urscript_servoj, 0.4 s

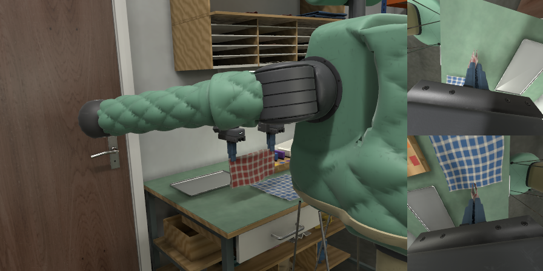R joints 87 57 -97 133 83 -84 -14, 556 -198 1001, 0 0 -100, -100 -2 0, 2. L joints 83 34 -91 127 81 -89 4, 554 17 1001, 0 0 -100, 100 2 0, 3. Torso joints 736. Base. Camera -430 800 1346, 82 -54 -19, -56 -83 -6
servoj([1.5263, 0.9873, -1.6871, 2.3243, 1.4403, -1.4709, -0.2450]) # right
rq_move(249) # right
servoj([1.4457, 0.6021, -1.5955, 2.2229, 1.4219, -1.5560, 0.0683]) # left
rq_move(248) # left
set_torso([0.736])
set_base([0.000, 0.000, 0.0000])

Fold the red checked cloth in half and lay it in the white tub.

rq_move(255) # right
servoj([1.4460, 0.6015, -1.5957, 2.2234, 1.4219, -1.5569, 0.0694]) # left
rq_move(241) # left
set_base([0.000, -0.083, 0.0008])
